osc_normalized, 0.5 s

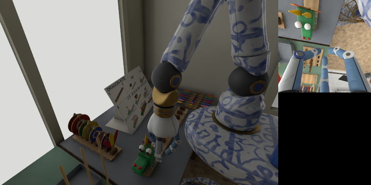R 242 277 205, -1 6 -100, -95 31 3, 23, tips 0 -19 146, 17 10 146, -17 10 146. Base. Camera 114 580 592, 50 -73 -46, -84 -54 -4

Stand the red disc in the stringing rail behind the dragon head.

[0.390, -0.027, 0.025, -0.026, -0.045, 0.040, 0.93, 0.000, 0.031, -0.011, -0.041, -0.021, -0.018, 0.041, -0.026, -0.018, 0.000, 0.000, 0.000]
